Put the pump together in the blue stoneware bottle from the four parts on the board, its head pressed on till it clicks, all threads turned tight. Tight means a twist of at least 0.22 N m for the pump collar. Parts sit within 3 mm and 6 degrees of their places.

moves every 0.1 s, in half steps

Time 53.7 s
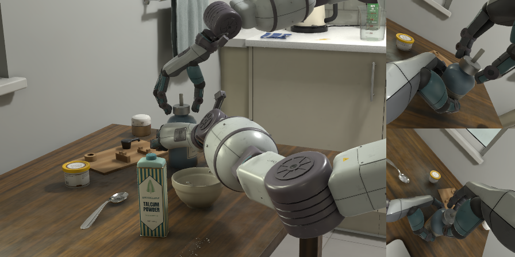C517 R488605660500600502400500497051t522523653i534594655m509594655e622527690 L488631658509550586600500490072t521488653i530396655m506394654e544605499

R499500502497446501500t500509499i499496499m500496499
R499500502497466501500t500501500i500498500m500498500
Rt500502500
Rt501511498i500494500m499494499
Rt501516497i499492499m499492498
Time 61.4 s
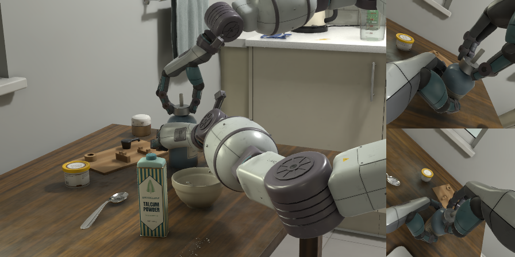C517 R488605660500600500402500519037t521530653i534588654m508587654e622530690 L488631658509550586599500490072t522488653i530396655m506394655e544605499

R500500500502584501500
R500500500503590499500
R498500499501596498500
R498500499501600498500
R500500500503602499500
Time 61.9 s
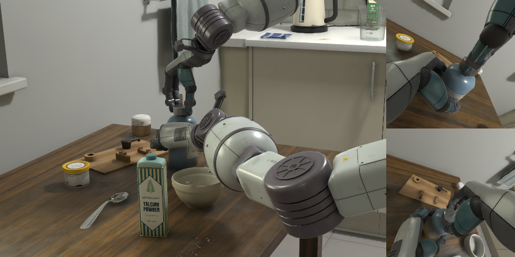C517 R488605660500600499451501587037t522530653i534587654m508587654e604514678 L488631658509550586599500490072t521488653i530396655m506394655e544605499

R500500500504600497500
R500500500502600497500
R498500499501602498500
R497498501503602499500
R499498502502600497500
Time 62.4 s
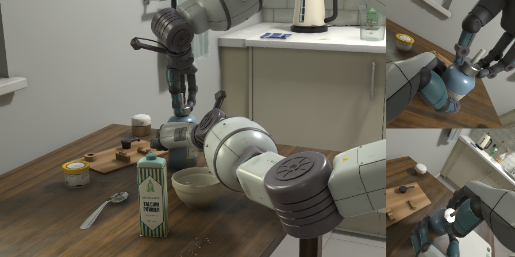C517 R488605659499600499538501593037t522530653i534587654m508587654e581509661 L488631658509550586599500490073t521488653i530397655m506394655e544605499

R499498502502590497500
R499498502501576498500
R499498502501562498500
R501498503501554498500
R501498503501544498500
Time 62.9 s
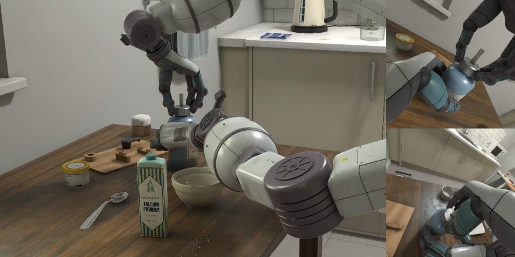C517 R488606659500600500584500554037t521530653i534587654m508587654e569514653 L488631658509550586599500490072t521488653i530397655m506394655e544605499

R501496503500534500500
R501498503498520499500
hold
hold
R502496501500506500500
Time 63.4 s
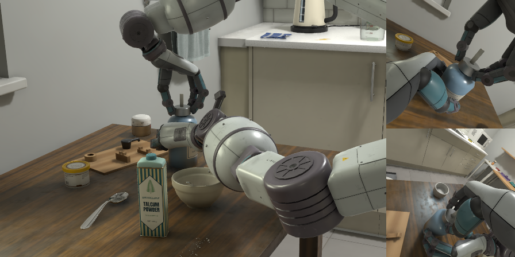C517 R488606659500600500593500536037t518530653i534586654m508588654e567516652 L488631658509550586599500489072t520488653i530397655m506394655e544604499

R502496501500514500500
R499498502500518500500t508528492 Lt504468496
R499498502499518502500
hold
Rt510528492
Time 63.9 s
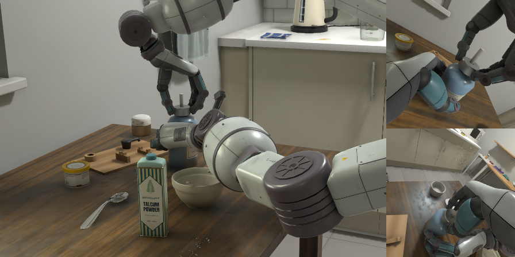C517 R487606659500600500597500526037t517530652i534586654m508588654e567517652 L488631658510550586599500489072t520488653i530397655m506394655e544604499

hold
hold
Rt506514497i499493498m500493498
Rt499500500i500499500m500499500
Rt500499500i500501500m500501500
hold
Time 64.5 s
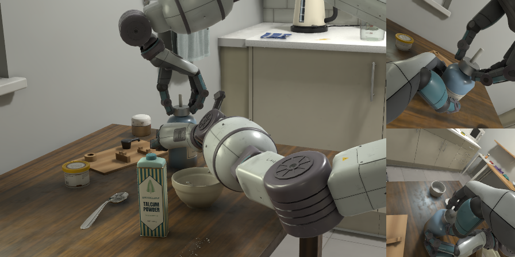C517 R487606659500600500597500526041t516527653i535587654m508588654e567517652 L488631658509550586599500489072t522488653i530396655m506394655e544604499

Rt501501500i500502500m500502500
Rt501501500i500502500m500502500
Rt501498500i500505500m500504500
Rt501498499i500503500m500503500
Rt501497499m500501500
Rt500499500
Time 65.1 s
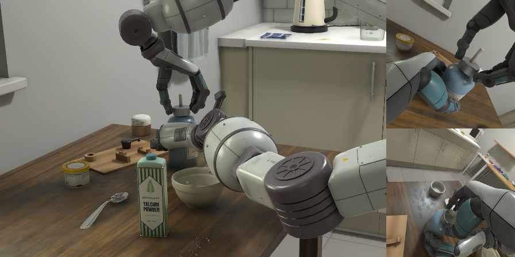C517 R488605659500600500597500525047t517525652i535592654m508592654e567517652 L488631658509550586600500490072t522488653i530396655m506394655e544605499

R500490500t502499501i499500500
R500474500t503500501
R500454500t504503501i499498500m501498500
R497440501500496500500t503507499i499497499m500497499
R492440507500486500500t502501500i500499500m500499500
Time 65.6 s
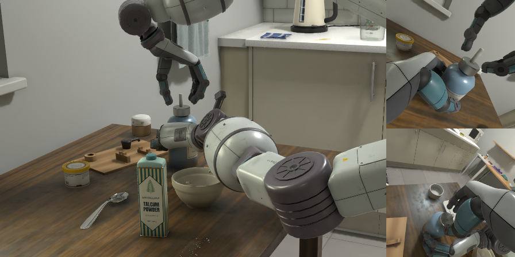C517 R488599659500600500597501525045t520525653i534591654m509591654e568514652 L488631658509550586600500490072t522488653i530396655m506394655e544605499

R483454513501474498500t501505499i500498500m500498500
R475472520501464498500t501513498i500494500m500494499
R468490523500460500500t500499500i500501500m501500500
R465504526500460500500i500501501
R465514529500460500500m500503501
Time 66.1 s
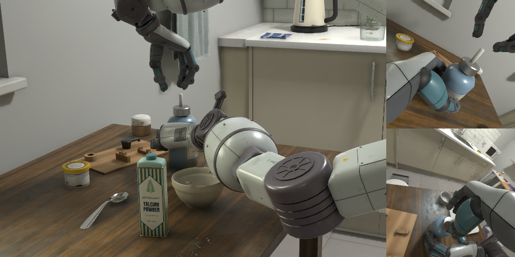C517 R481590664500600499585500553038t521531652i534589654m509588654e567511649 L488631658509550586600500490072t522488653i530396655m506394655e544605499

R466520527502458501500t500496501
R469522526501458503500
R469524526501460503500
R469526526499460502500
R470528524500458500500
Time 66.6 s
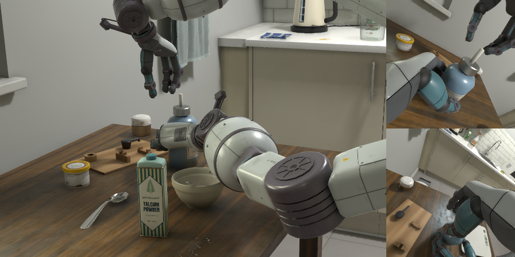C517 R474595670501600499564500577042t521527653i534589655m509589654e567513650 L488631658509550586600500490072t522488653i530396655m506394655e544605499

R470528524501458503500
R470530524501460503500
R470530524501460503500
R471532523501460503500
R471532523499458502500
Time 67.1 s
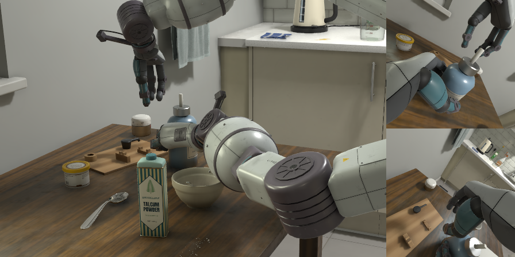C517 R466602676501600500532500595042t521527653i534589655m509589654e568516653 L488631658509550586600500490072t522488653i530396655m506394655e544605499

R473532524499458502500
R473530524501460503500
R471530523501460503500
R471532523499460502500
R471532523499458502500
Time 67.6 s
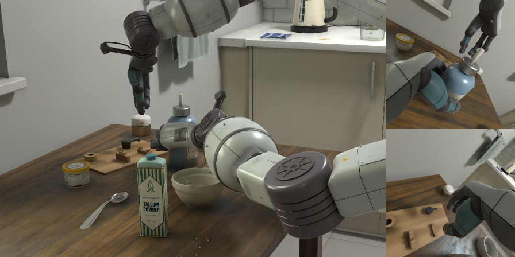C517 R458610683501600500493500600042t521527653i534589655m509589654e570520657 L488631658509550586600500490072t522488653i530396655m506394655e544605499

R473532524499458502500
R473532524499458502500
R471530523498460503500
R470530524498460503500
R469530526499460502500
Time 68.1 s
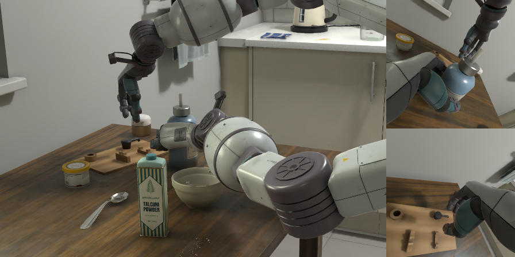C517 R451617689501600500458501591042t521527653i534589655m509589654e572526662 L488631658509550586600500490072t522488653i530396655m506394655e544605499

R471526523499462502500
R474522522498466503500
R481516517500474504500
hold
R497502501
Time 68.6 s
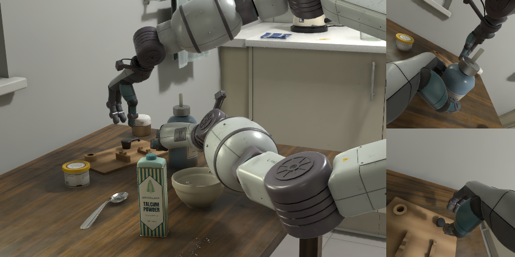C517 R445622693500600500437500577042t521527653i534589655m509589654e573532665 L488631658509550586600500490072t522488653i530396655m506394655e544605499

hold
hold
R500516500t500504500i500496500m500497500
R499532497t500505499i500496499m500498499
R500548496t501515497i499491498m500493498
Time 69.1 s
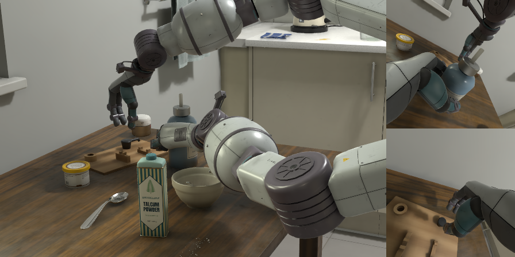C517 R445624693500600500437500577039t521528653i534587655m509588654e572533665 L488631658509550586600500490072t522488653i530396655m506394655e544605499

R500550496t500502500i500498500m500498500
R501548498t501507499i500496500m500497500
R499540497t501516496i499492498m500492498
R499534497t500496501i500502500m500500501
R498528499
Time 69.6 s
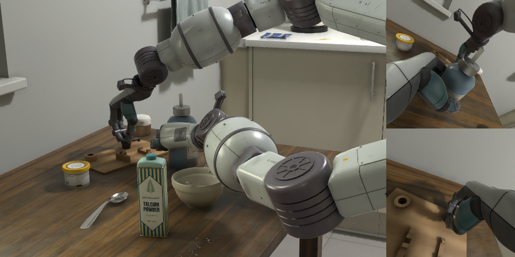C517 R445635692500600500437500577015t522543651i533578653m509580653e570538664 L488631658509550586600500490072t522488653i530396655m506394655e544605499

R502522501t499485503i501507501m500506502
Rt500503500i500498500m500498500
Rt501509499i500495500m500496499
Rt500503500i500500501m500499500
Rt500501500i500499500m500498500
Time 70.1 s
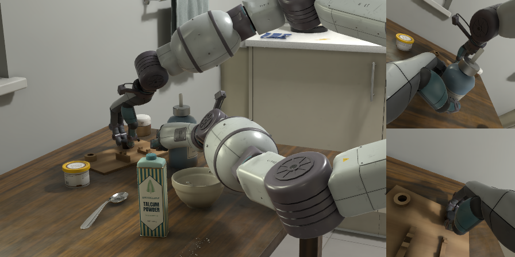C517 R445638692500600500437500577023t522538653i533581655m509581654e569539664 L488631658509550586600500490072t522488653i530396655m506394655e544605499

Rt499497501i500501500m500496501
Rm500495500
Rm500495500
Rm500498500
Rt501514497i499494499m500494498
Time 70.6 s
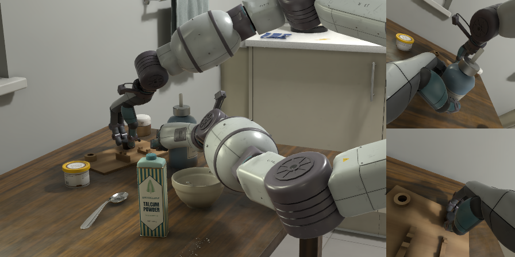C517 R445638692500600500437500577025t521534654i533582655m509577655e569539664 L488631658509550586600500490072t522488653i530396655m506394655e544605499

Rt502522493i499490497m499492496
Rt501517495i499493498m499493496
Rt501517495i499493498m499489496
Rt501519494i499491498m500487495
Rt501522493i499489497m500486495
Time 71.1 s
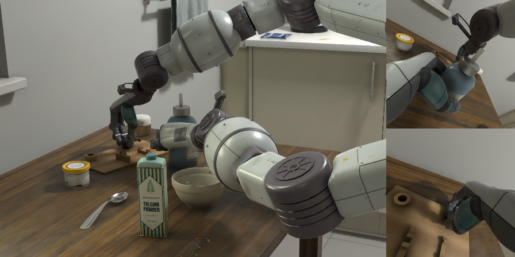C517 R445638692500600500437500577018t522539653i533579654m509577655e569539664 L488631658509550586600500490072t522488653i530396655m506394655e544605499

Ri499490497
R500492500
R500476500
R502456497500504500500
R509440492501510498500
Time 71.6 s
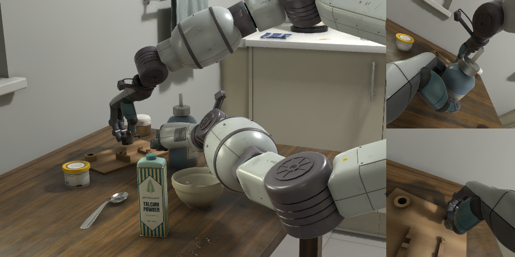C517 R446634692499600500437500578018t522539653i533578654m509577655e570536664 L488631658509550586600500490072t522488653i530396655m506394655e544605499

R524426482501518498500
R539416472500526500500t501525492i499490497m499486494
R552412465498530499500t502528490i498488496m499484493
R559414460499534497500t502531488i498487496m499483492
R563418457499534497500t502532487i498486495m499482491
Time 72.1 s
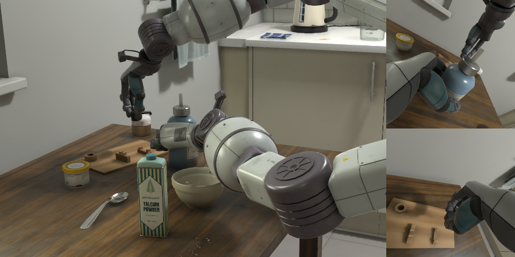C517 R456613685499600500456500590018t522539653i534578654m509577655e579522666 L488631658509550586600500490072t522488653i530396655m506394655e544605499

R564420456501534498500
R567422455499534497500
R569426451500534496500
R572430449500534496500
R576436446500536496500
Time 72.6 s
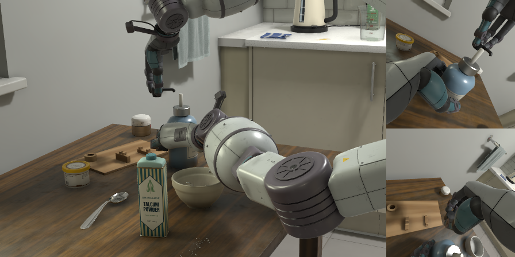C517 R473593673499600500484500599017t522540653i534577654m510577655e588509666 L488631658509550586599500490072t522488653i530396655m506394655e544605499

R575448448499534497500
R571464451499530497500
R559482460500524496500
R542500471498518495500
R524508482499510497500
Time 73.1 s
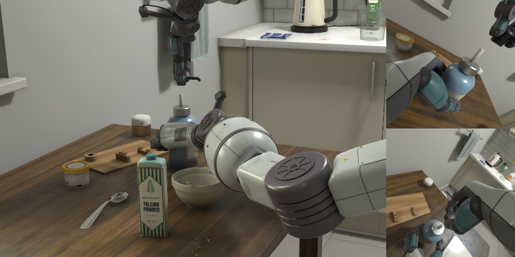C517 R489585662499600500508500600017t522540653i534577654m510577655e594502666 L488631658509550586600500490072t522488653i530396655m506394655e544605499

R511508492499504497500
Rt501526491i497489497m498484493
Rt501522493i498491498m498486494
Rm499486494
R497502496
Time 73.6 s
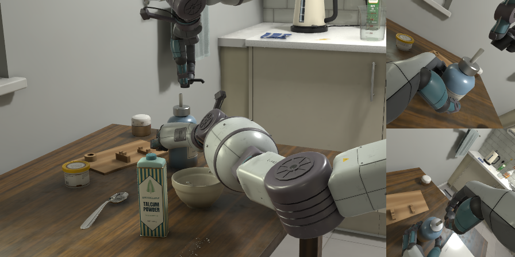C517 R491586661500600500510500600018t522539653i534578654m508577655e594502666 L488631658509550586600500490072t522488653i530396655m506394655e544605499

R493508492501500498500
R488512489502500497500
R485514487503500495500
R486514488
R493514492
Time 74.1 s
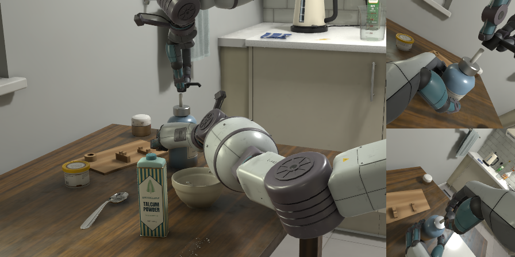C517 R488589659503600502510498600018t522539653i534578654m509577655e589502663 L488631658509550586600500490072t522488653i530396655m506394655e544605499

R497512496
R500510500
R500508500
Rt501524492i498490497
Rt501527490i498488496m499484493
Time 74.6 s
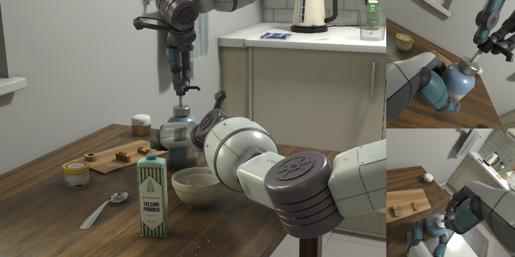C517 R488591658503600502510498600018t522539653i534578654m509577655e589502663 L488631658509550586600500490072t522488653i530396655m506394655e544605499

Rt502531488i498487495m499482491
Rt502532487i498486494
R500508500i497486495
R500514500
R500520500
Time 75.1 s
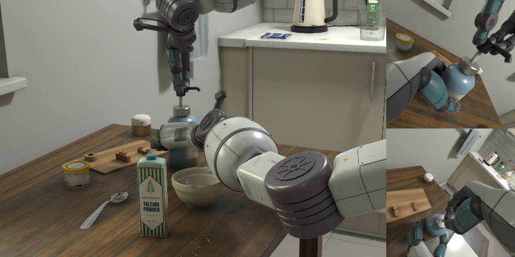C517 R488592658502600502510498600017t522540653i533578654m510577654e588503663 L488631658509550586600500490072t522488653i530396655m506394655e544605499

R500524500
R500528500
R500534500
R500534500t503533487m498483493
hold
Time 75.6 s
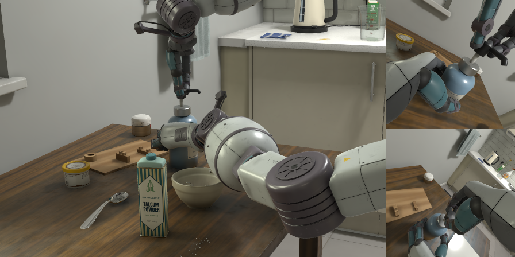C517 R488593658502600502510498599017t522540652i533578654m509577654e588503663 L488631658509550586600500490072t521488653i530396655m506394655e544605500

R499526502
R499520502499500497500
R499516502
hold
hold
R500510500
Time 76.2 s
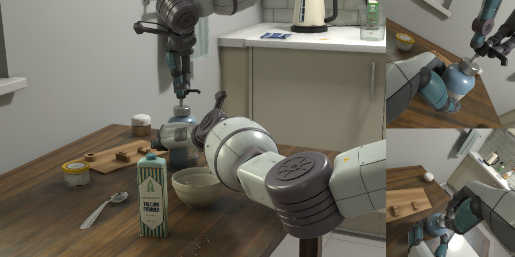C517 R488593658502600502510498599017t522540652i533578654m509577654e588503662 L488631658509550586600500490072t521488653i530396655m506394655e544605499

R500504500t503525492i499489497m499487495 Lt501476498i499514499m501509499
R500502500t501509498i500496499m500495499 Lt500492500i500505500m500503500
Rt500499500i499500500m500500499 Lt500501500i500499500m500499500
Ri499501500m500501500
Li500499500m500499500
Rt500500499i500501500m500501500 Lt500499500i500499500m500499500
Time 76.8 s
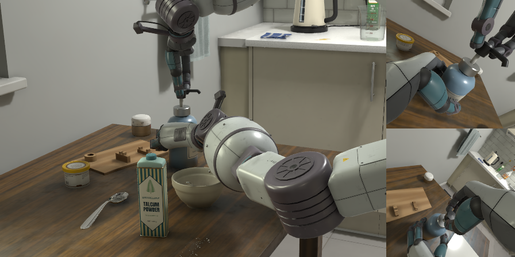C517 R488593658503600502510498599021t522538653i533580654m509579654e588503662 L488631658509550586600500490077t521491653i530395655m506393655e544605499

Rt500498500i500503500m500503500 Lt500501500i500497500m500496500
Rt500493500i500506500m500506500 Lt500506500i500493500m500493500
Rt500492501i500508500m500507500 Lt500507500
Rt500495500i500505500m500504500 Lm500497500
R500498500t500498500i500502500 L499500497t500501500
R500486500t500496500i500503500m500503500 L500494488t500503500i500496500m500497500
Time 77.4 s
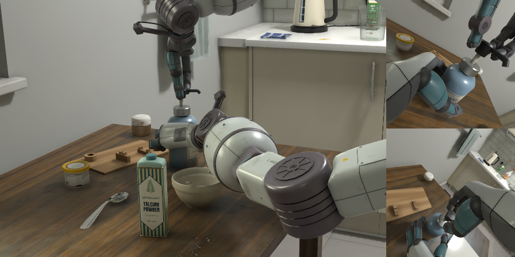C517 R488593658503600502510498600036t522531653i533588654m509586654e588503662 L488631658509550586600500490090t521498653i530388655m506387655e544605499

R500470500t500493500i500506500m500506500 L498486476t500506500i500493500m500494500
R500448500i500505500 L497476461i500492500m500493500
R500436500i500502500 L495470451i500495500e484484447
R500430500 L495466444e482478439
R500434500 L494466441e483478437
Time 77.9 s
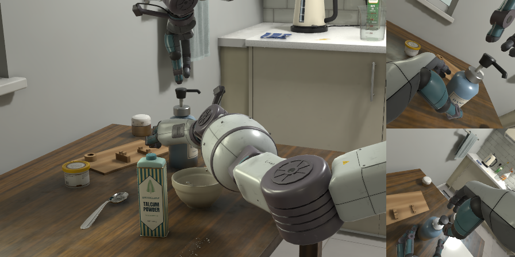C517 R488583658503600502510498600048t521524653i533593654m509592654e591499662 L487626650508550586600500491104t521504653i530380655m506380655e541602489

R498446499 L495468444e486480439
R500462500 L493470448e489480446
R499482502 L496476459e492482457
R499494502 L498484471e494486469
L499494486
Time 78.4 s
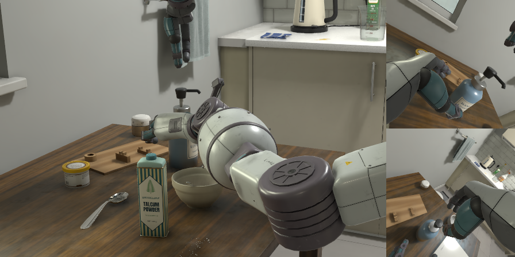C517 R488572658503600502510498600048t521524653i533592654m509592655e592496661 L486618636508550586600500490104t521504653i530380655m506380655e539598476

hold
L500500500
hold
hold
hold
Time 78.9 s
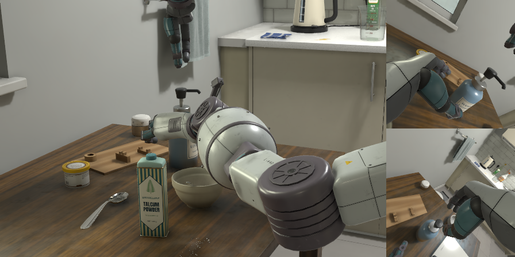C517 R488572658503600502510498600048t521524653i533592654m509592655e592496660 L486618636509550586600500490104t521504653i530380655m506380655e539598476

hold
hold
hold
hold
hold
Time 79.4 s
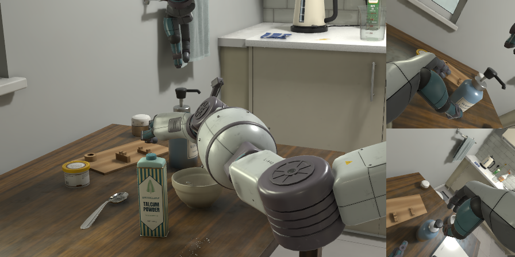C517 R488572658503600502510498600048t521524653i533592654m509592655e592496660 L486618636509550586600500490104t521504653i530380655m506380655e539598476

done
